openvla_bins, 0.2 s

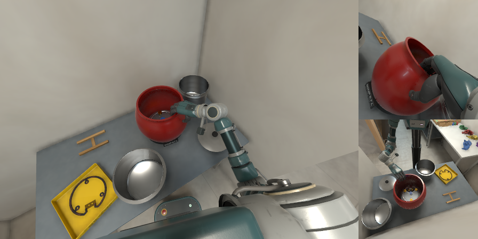R -5 -11 692, -32 33 89, -84 -53 -10, 52, tips 15 13 124, 21 81 125, 4 80 125, -12 81 122, -28 83 109. Base. Head -12 56. Camera 817, 0 -56 -83

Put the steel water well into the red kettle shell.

128 118 113 128 128 128 140 128 128 128 128 128 128 128 128 128 128 128 128 128 128 128 128 128 128 128 128
